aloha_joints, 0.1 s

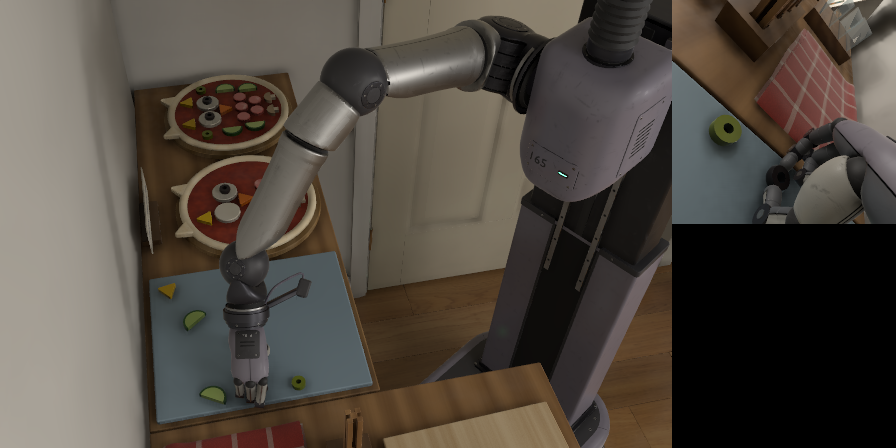R joints 108 8 3 70 59 -30 -108, 600 -120 8, 0 0 -100, 64 77 0, 9, tips 14 23 91, 15 54 92, 5 36 62, -8 34 55. Torso joints 825. Base. Camera 929 390 987, -48 -50 -72, -73 68 1
[1.887, 0.145, 0.058, 1.222, 1.023, -0.515, -1.887, 0.11, 0.014, 0.023, 0.091, 0.015, 0.054, 0.092, 0.005, 0.036, 0.062, -0.008, 0.034, 0.055, 0.825, 0.000, 0.000, 0.000]

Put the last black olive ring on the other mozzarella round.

[1.886, 0.145, 0.058, 1.222, 1.023, -0.515, -1.888, 0.00, 0.014, 0.027, 0.089, 0.015, 0.050, 0.090, 0.005, 0.036, 0.059, -0.008, 0.034, 0.053, 0.825, 0.000, 0.000, 0.000]
